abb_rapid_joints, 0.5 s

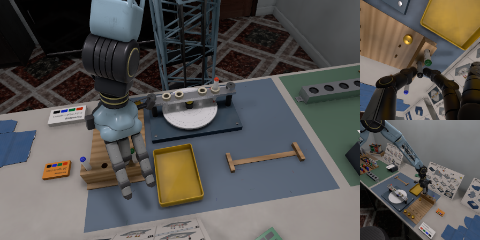R joints 27 47 -11 99 -1 22 -48, 642 -465 102, 8 -24 -97, 97 25 2, 12, tips 0 -19 176, 30 122 160, 0 17 179, -30 124 157. Torso joints 602. Base. Camera 1010 -391 620, -62 18 -77, 34 94 -6
MoveAbsJ [27.2,47.2,-11.4,99.4,-0.7,22.1,-48.1], vmax, fine, tool0;
g_MoveTo 12.1;
Set_thumb [0.0,-18.8,176.4];
Set_index [30.3,121.9,159.6];
Set_middle [0.0,16.6,178.7];
Set_ring [-30.3,124.4,156.9];
Set_torso [602.1];
Set_base [0.0,0.0,0.0];

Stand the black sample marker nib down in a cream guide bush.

MoveAbsJ [26.8,43.4,-11.7,99.8,-1.2,25.5,-48.1], vmax, fine, tool0;
g_MoveTo 0.0;
Set_thumb [0.0,-11.7,173.3];
Set_index [30.3,110.1,168.7];
Set_middle [0.0,5.0,173.7];
Set_ring [-30.3,110.1,168.4];
